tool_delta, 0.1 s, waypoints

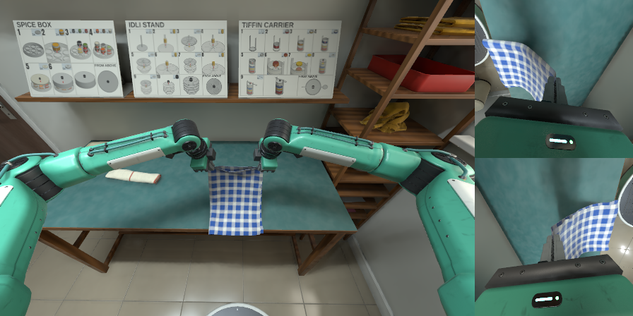R 92 468 463, -10 94 33, 3 33 -94, 3. L -102 467 464, 20 93 32, 5 -34 94, 3. Base. Head 0 42. Camera 1470, 0 67 74, 100 0 0

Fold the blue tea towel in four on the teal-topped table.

R503494526505500499499 L505505525495500501498 B500500500 E497500
